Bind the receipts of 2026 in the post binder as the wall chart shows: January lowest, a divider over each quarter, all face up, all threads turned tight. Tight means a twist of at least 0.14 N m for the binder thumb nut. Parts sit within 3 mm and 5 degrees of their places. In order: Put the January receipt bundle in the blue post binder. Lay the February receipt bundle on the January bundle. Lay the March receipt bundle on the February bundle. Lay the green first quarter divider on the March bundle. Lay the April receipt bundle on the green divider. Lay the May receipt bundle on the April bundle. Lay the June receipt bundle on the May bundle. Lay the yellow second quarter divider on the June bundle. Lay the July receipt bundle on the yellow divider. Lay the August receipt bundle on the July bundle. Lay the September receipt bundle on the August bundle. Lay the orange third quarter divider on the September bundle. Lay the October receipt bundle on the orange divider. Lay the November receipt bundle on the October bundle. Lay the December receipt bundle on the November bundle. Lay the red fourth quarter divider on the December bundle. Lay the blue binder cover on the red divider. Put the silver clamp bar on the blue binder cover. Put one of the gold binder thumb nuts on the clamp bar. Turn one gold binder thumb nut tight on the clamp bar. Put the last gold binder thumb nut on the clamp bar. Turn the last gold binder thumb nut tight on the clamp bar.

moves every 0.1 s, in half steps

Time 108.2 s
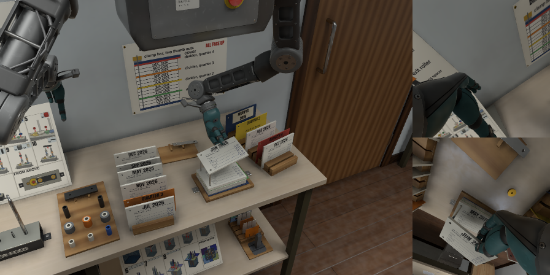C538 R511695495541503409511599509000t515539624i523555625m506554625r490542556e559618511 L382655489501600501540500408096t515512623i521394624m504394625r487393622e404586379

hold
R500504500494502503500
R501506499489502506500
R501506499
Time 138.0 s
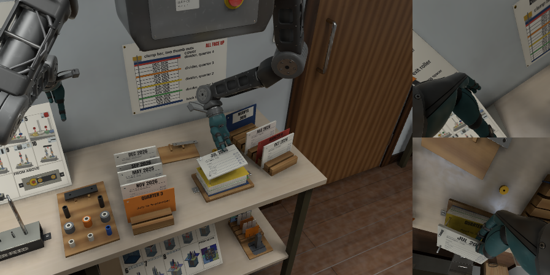C538 R513703495525510404519597515001t514538624i523553625m506555625r490543556e561619504 L382655489501600501540500408096t515512623i521394624m504394625r487393622e404586379

R500528500t500499500i500502500m500501500
Rt500497500i500503500m499503500
Rt500496500i500504500m500504500
R500500500
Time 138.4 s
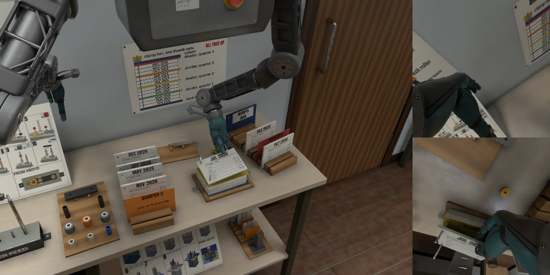C538 R513706495525510404519597515009t514534624i523557625m506559625r490543556e559620505 L382655489501600501540500408096t515512623i521394624m504394625r487393622e404586379

Rt500499500
hold
hold
R497500506
R493498516m499500499
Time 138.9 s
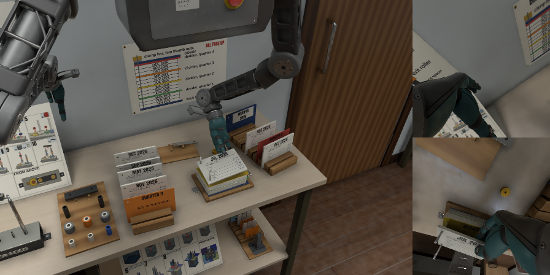C538 R513706495525510404519597515010t515534624i523558625m506560625r490543556e558620505 L382655489501600501540500408096t515512623i521394624m504394625r487393622e404586379

R489496526m499499499
R487494529
R485484533
R485474533
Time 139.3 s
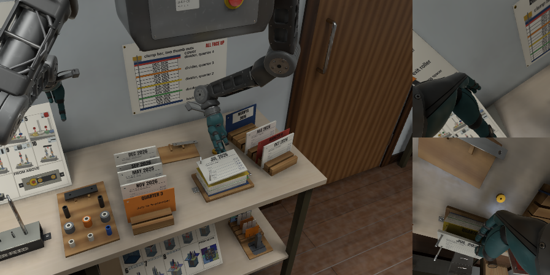C538 R510705500525510404519597515010t515534624i523558625m505559624r490543556e556620508 L381655489501600501540500408096t515512623i521394624m504394625r487393622e404586379

R492480523i500502500m501500500r500499503
Rt500499500m501501501r500498506
R500500500r500497507
Rr500498506
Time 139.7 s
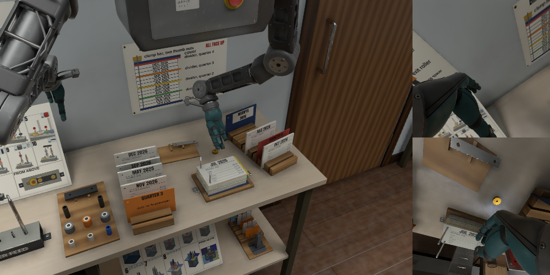C538 R509702503525510404519597515011t514534624i523560625m506560625r490541561e556619509 L382655489501600501540500408096t515512623i521394624m504394625r487393622e404586379

Rm500501500r500499504
R497488500507498504500i500501500m500501500r500500503
R497470500519494512500
R499454501529490516500
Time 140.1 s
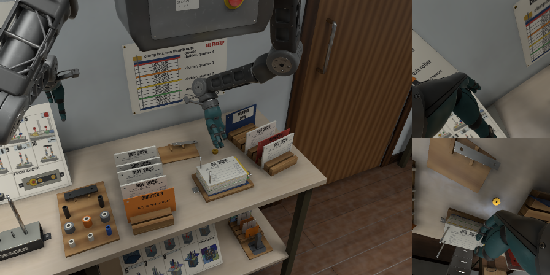C538 R508700504526517405515597521012t515533624i523561625m506561625r490540566e560619508 L381655489501600501540500408096t515512623i521394624m504394625r487393622e404586379

R500450503533490518500
R499450504533490520500
R506456506533490520500
R516462507532488519500
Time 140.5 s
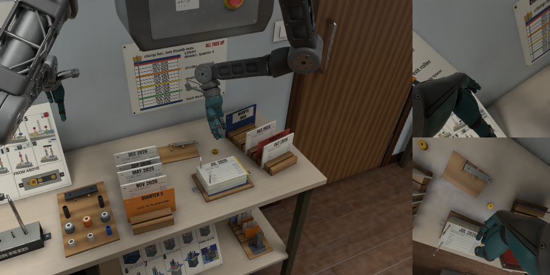C538 R508692505529539413501591541013t515533624i523561625m506561625r490540566e574614505 L381655489501600501540500408096t515512623i521394624m504394625r487393622e404586379

R524470512532488519500
R533476515532490519500
R543484519532490519500
R549490522532490519500
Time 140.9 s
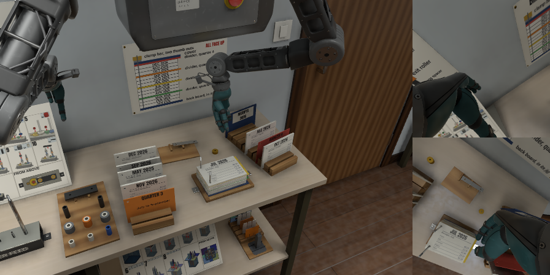C538 R515687509529564429484576563013t515533624i523561625m506561625r490540566e589607503 L382655489501600501540500408096t515512623i521394624m504394625r487393622e404586379

R556494526533490520500
R559494526533490520500
R560496524534490519500
R559496526534490519500
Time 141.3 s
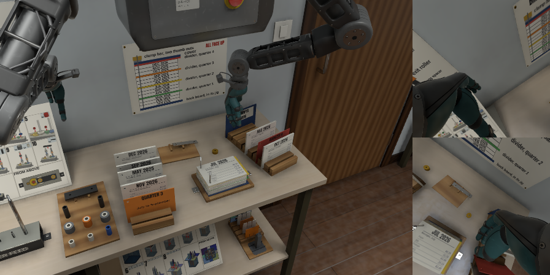C538 R526687515523583449470556577013t515533624i523561625m506561625r490540566e604593503 L382655489501600501540500408096t515512623i521394624m504394625r487393622e404586379

R559498526534490519500
R561498528534490519500
R560498527534490519500e538426509
R560498527533490518500
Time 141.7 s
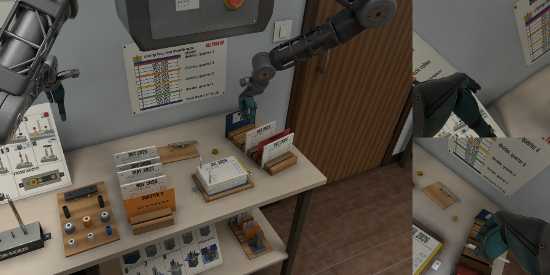C538 R538686521514595472458531585013t515533624i523561625m506561625r490540566e614577504 L382655489501600501540500408096t515512623i521394624m504394625r487393622e404586379

R559498528534492519500
R556506526534492519500
R551516524533490518500
R543526522531490516500
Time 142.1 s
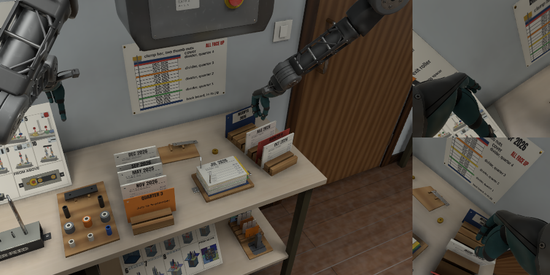C538 R549687528503600496449505586013t515533624i523561625m506561625r490540566e618569499 L382655489501600501540500408096t515512623i521394624m504394625r487393622e404586379

R537532516529492516500e494522417
R534538511526492514500e487530438
R524530509519494509500
R509516505510496504500
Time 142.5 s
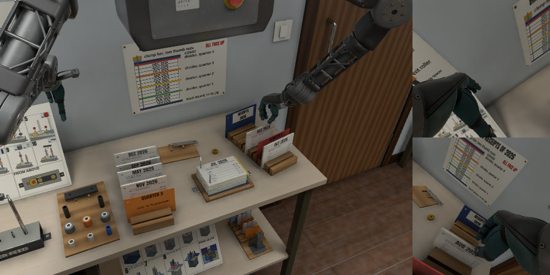C538 R556694531493599513445486582013t515533624i523561625m506561625r490540566e617573487 L382655489501600501540500408096t515512623i521394624m504394625r487393622e404586379

hold
hold
hold
hold
R499506499
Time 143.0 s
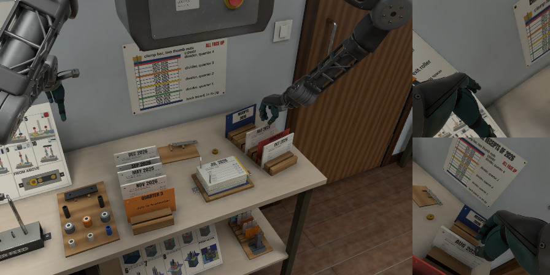C538 R556695532493599514444484582013t515533624i523561625m506561625r490540566e616574487 L382655489501600501540500408096t515512623i521394624m504394625r487393622e404586379

R498516496500500497500
R498526496
R500530497
R500526500
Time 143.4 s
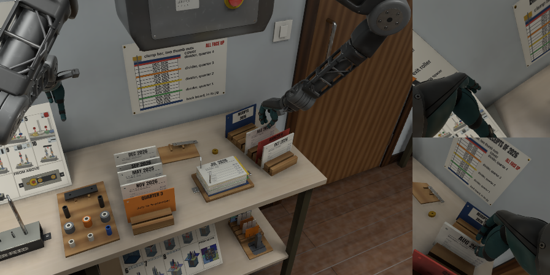C538 R556699531494599514444485582013t515533624i523561625m506561625r490540566e614578485 L381655489501600500540500408096t515512623i521394624m504394625r487393622e404586379

R501520499
R501512499
R501508499
hold
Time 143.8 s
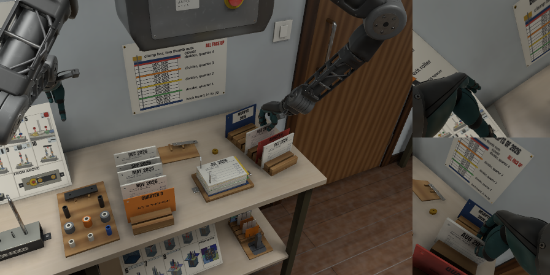C538 R556702531494599514444485582013t515533624i523561625m506561625r490540566e613580485 L382655489501600501540500408096t515512623i521394624m504394625r487393622e404586379

hold
hold
Rt500504500i500495500m500495500
hold
Ri500495500m500495500
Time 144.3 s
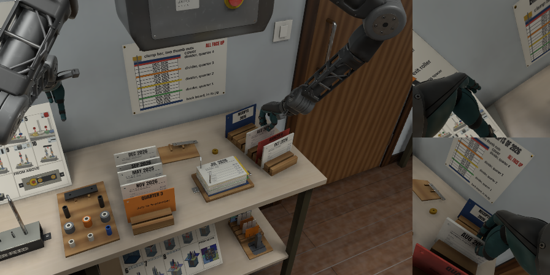C538 R556702531494599514444485582009t515535624i523559626m506559625r490540566e613580485 L382655489501600501540500408096t515512623i521394624m504394625r487393622e404586379

Rt500504500i500494500m500495500
Ri500494500m500495500
Rt501503499i500498499m500498499
Rt502512496i499495497m500496497r500500498
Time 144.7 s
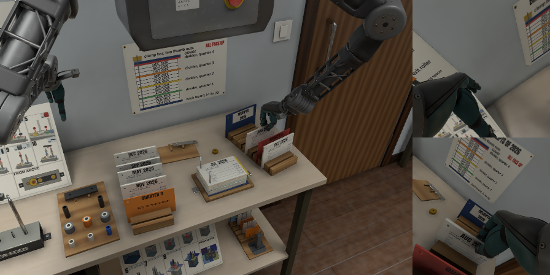C538 R556702531494599514444485582003t515536625i524554626m506554626r490540566e613580485 L382655489501600501540500408096t515512623i521394624m504394625r487393622e404586379

Rt503520491i498492495m499492494r500500497
Rt503521491i497489495m499490494
Rt502521492m499489495r500500497
Rt502520492i497488496r500500497
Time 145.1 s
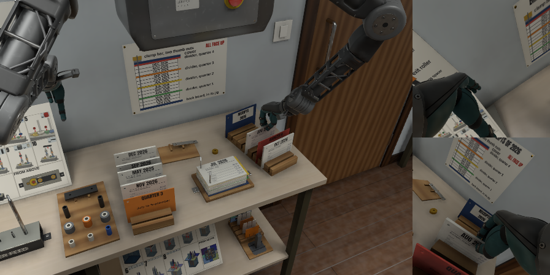C538 R556702531494599514444485582001t515539623i523554625m506555625r490540563e613580485 L381655489501600501540500408096t515512623i521394624m504394625r487393622e404586379

hold
Rr500500497
R500496500
R500480500
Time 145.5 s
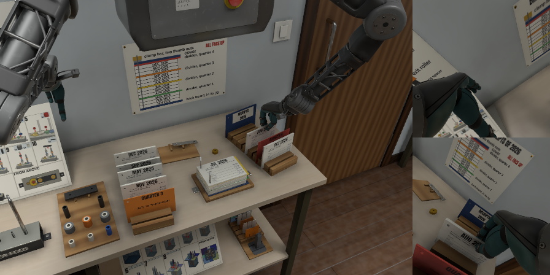C538 R556702531494599514444485582000t515539624i523554626m507554625r490540559e613580485 L381655489501600501540500408096t515512623i521394624m504394625r487393622e404586379

R500458500r500501498
R501428501
R501406501e538414564
R501402501r500501499e532406605
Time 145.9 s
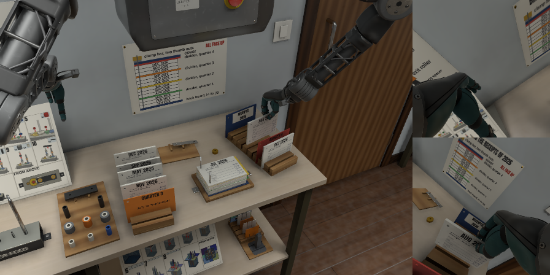C538 R556686531494599514444485582000t515539624i523554626m507554625r490541557e619569490 L382655489501600501540500408096t515512623i521394624m504394625r487393622e404586379

R503412503e517412621
R497426497499502499500e499424626
R486446489490502493500r499501499e486446614
R476464485481504488500e483468578
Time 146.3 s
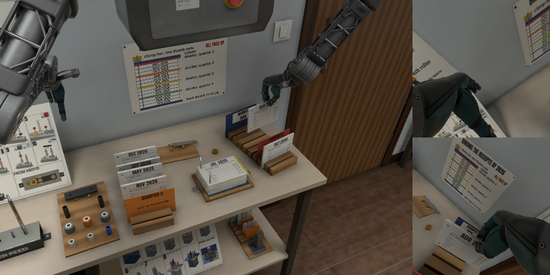C538 R554673530497599510445490583000t515539624i523554626m507554625r490543556e619553515 L382655489501600501540500408096t515512623i521394624m504394625r487393622e404585379

R465486475473506482500e492494528
R460498470468506481500e498516496
R454504470466506481500e501532482
R455504469466506481500e497544480
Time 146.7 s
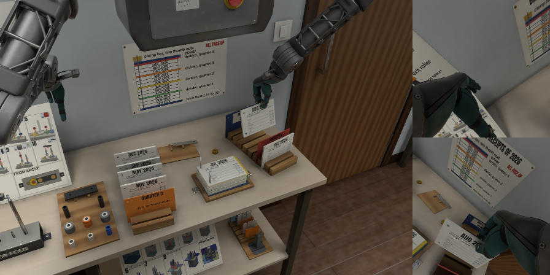C538 R548672524508599491448512585000t515539624i523554626m507554625r489543556e618555516 L381655489501600501540500408096t515512623i521394624m504394625r487393622e404586379

R454504470466504481500
R454506470466504481500
R455508469466506481500
R457510470467506480500
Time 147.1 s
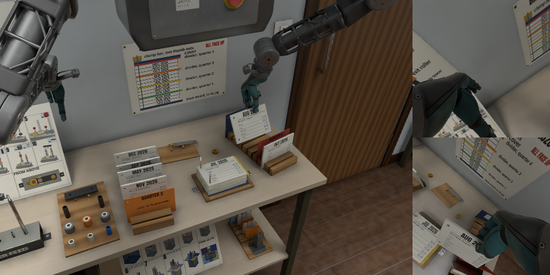C538 R538674516522591464457542580000t515539624i523554626m507554625r489543556e616568510 L382655489501600500540500408096t515512623i521394624m504394625r487393622e404586379

R458512471467504480500
R458514471466504481500
R460516473466506481500
R461518474467506480500
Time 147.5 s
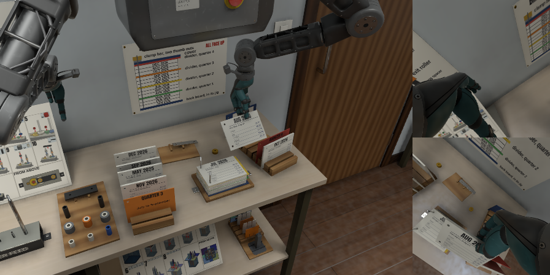C538 R530676509532576443467565568000t515539624i523554626m507554625r489543556e608586506 L382655489501600500540500408096t515512623i521394624m504394625r487393622e404586379

R463520475467506480500
R464522477467506477500
R467526477467506477500
R467528477467506480500
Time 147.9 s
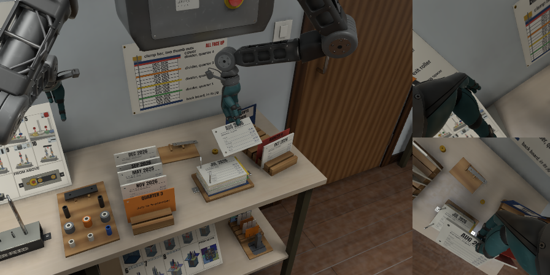C538 R524680504539558428479581554000t515539624i523554626m507554625r489543556e595602504 L381655489501600500540500408096t515512623i521394624m504394625r487393622e404586379

R470528479467506480500
R470530479468506478500
R468530478468504478500
R468532478470504479500
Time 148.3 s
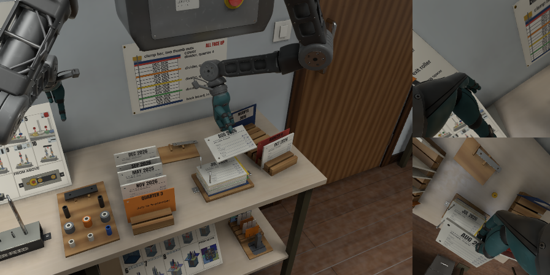C538 R517685498543530415496595531000t515539624i523554626m507554625r489543556e580612504 L381655489501600500540500408096t515512623i521394624m504394625r487393622e404586379

R471534478470506479500
R474538481471506481500
R478546482476504485500
R484548488483504489500
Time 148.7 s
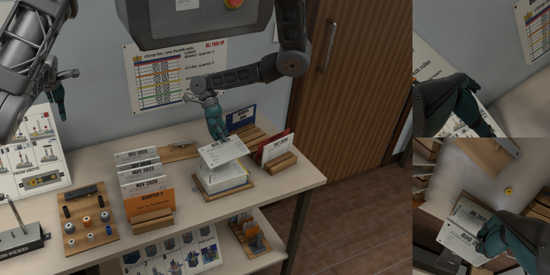C538 R512693494542508409509599513000t515539624i523554626m507554625r489543556e564618505 L381655489501600500540500408096t515512623i521394624m504394625r487393622e404586379

R491532492490502493500
hold
hold
R501500501
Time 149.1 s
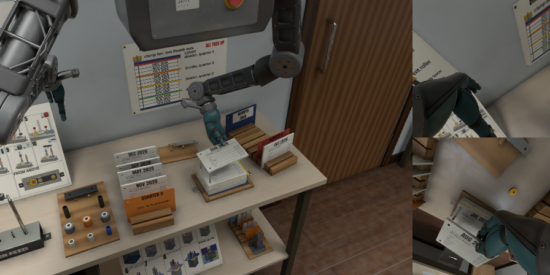C538 R511695493541504409511599509000t515539624i523554626m507554625r489543556e559619505 L382655489501600501540500408096t515512623i521394624m504394625r487393622e404586379

hold
R499500501504500498500
R499500501508500497500
R497502500508498497500
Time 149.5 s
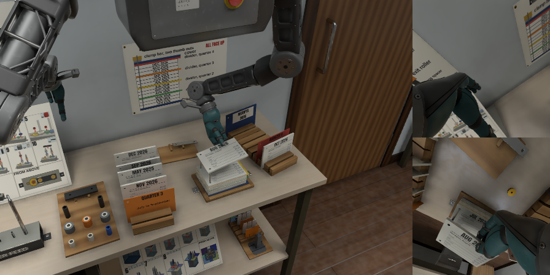C538 R511696493541507409512598513000t515539624i523554626m507554625r489543556e559619505 L382655489501600501540500408096t515512623i521394624m504394625r487393622e404586379

R500504500
R499506501
R500510500
R500514500
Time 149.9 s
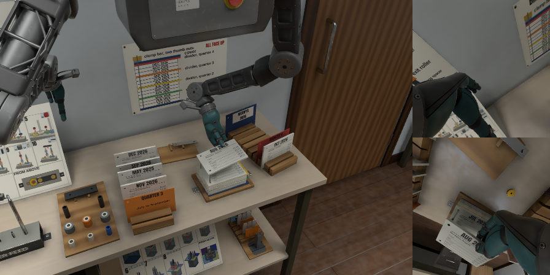C538 R511697493542508410513598514000t515539624i523554626m507554625r489543556e559619505 L382655489501600501540500408096t515512623i521394624m504394625r487393622e404586379

R500518500
R500514503
R499508501
hold
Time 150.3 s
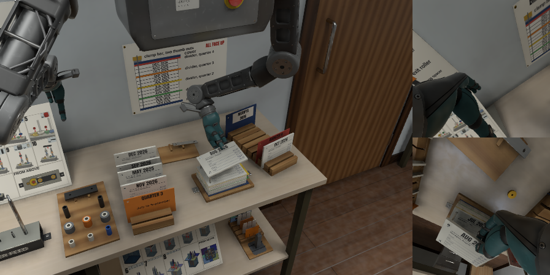C538 R511700494542508410513598514000t515539624i523554626m507554625r489543556e557620506 L382655489501600501540500408096t515512623i521394624m504394625r487393622e404586379

hold
R500502500t502519492m499491495
R500520500t501509497i499495498m499495498
R500536500t500499500i500501500m500501500
R500528500t500498500i500503500m500502500
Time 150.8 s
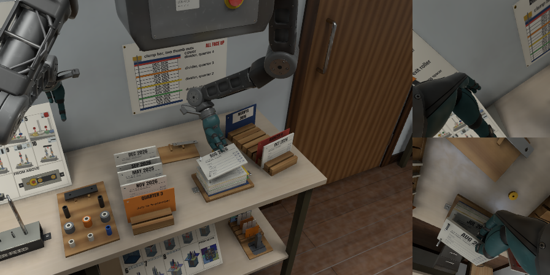C538 R511703494542508410513598514002t515537624i524555626m506554625r489543556e554620506 L382655489501600501540500408096t515512623i521394624m504394625r487393622e404586379

R500512500t500496500i500504500m501505500
Ri500504500m500504500
Rt500498500
hold
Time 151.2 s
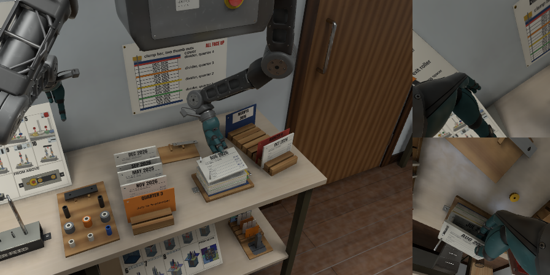C538 R511705494542508410513598514011t515534624i524559626m506560626r489543556e553620506 L382655489501600501540500408096t515512623i521394624m504394625r487393622e404586379

Rt500501500
R499498504m500500499
R496498510
R492498520m500499499
